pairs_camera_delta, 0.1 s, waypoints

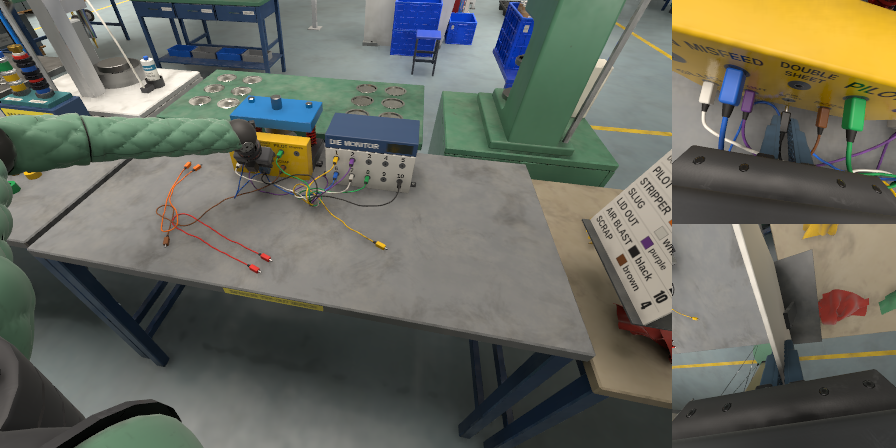R 687 -100 506, -20 66 72, 96 28 0, 4. L -237 -181 1051, 10 27 96, 98 15 -15, 12. Base. Head 19 45. Camera 669, 0 -71 -71

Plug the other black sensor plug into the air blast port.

R: position x=+0 y=-2 z=-1 rotation rx=+0.0 ry=-0.2 rz=-0.3 grip=-4 | L: position x=+1 y=-5 z=+5 grip=-12 | base forward=+0 left=+0 turn_left=+0.0 | head pan=-0.6 tilt=+0.0
